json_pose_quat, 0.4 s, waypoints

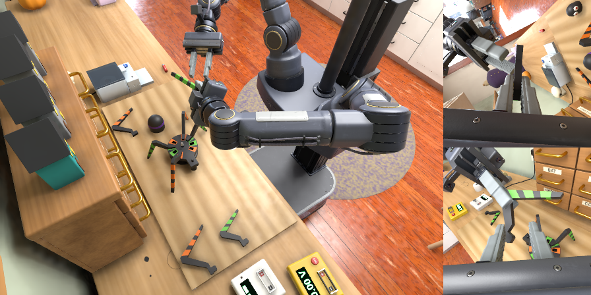R 487 -80 286, 59 71 -39, 73 -67 -11, 32. L 520 -24 292, -20 -93 -30, 55 15 -82, 9. Base. Camera 769 497 821, -31 -49 -82, -85 53 0
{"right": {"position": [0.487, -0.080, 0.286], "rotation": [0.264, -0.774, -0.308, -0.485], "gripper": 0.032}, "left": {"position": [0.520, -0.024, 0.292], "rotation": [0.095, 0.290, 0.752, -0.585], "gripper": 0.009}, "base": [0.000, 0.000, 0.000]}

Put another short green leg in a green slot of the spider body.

{"right": {"position": [0.507, -0.095, 0.269], "rotation": [0.390, -0.817, -0.277, -0.321]}, "left": {"rotation": [0.095, 0.290, 0.752, -0.584], "gripper": 0.000}, "base": [0.000, 0.000, -0.001]}
